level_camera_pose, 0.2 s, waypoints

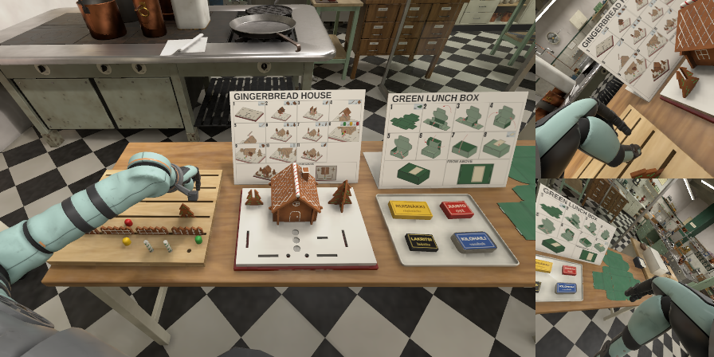R 501 210 134, -1 100 -1, 73 1 68, 81, tips 13 -10 103, 18 89 104, 3 90 105. L -199 508 454, 2 100 8, -17 8 -98, 9, tips 12 -24 104, 13 -54 105, 5 -37 62. Base. Camera 1487, -1 71 70, 100 1 0
R625552284499600499573501568081t500500500i500500500m500500500 L450627364502600508483508402009t500500500i500500500m500500500 B500500500

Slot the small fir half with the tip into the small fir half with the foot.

R625552284500600499573501568081 L442631363500600508494508400009
